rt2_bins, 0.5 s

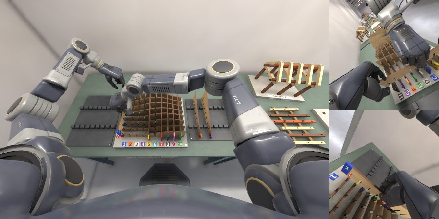R 430 236 147, 12 5 -99, -2 100 5, 1, tips 15 39 124, 24 55 125, 6 55 125, -10 43 56, -22 42 51. L 558 267 195, -6 0 -100, 0 100 0, 10, tips 15 -29 124, 15 -65 125, 7 -43 74, -10 -40 66, -21 -40 59. Base. Head 0 57. Camera 105 3 664, 54 0 -84, 0 -100 0

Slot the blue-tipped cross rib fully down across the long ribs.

0 128 128 125 128 125 129 255 128 128 128 128 128 128 128 128 128 128 128 128 128 128 128 128 109 103 128 126 128 246 128 126 128 129 131 129 128 128 128 127 128 128 128 128 128 128 128 128 128 128
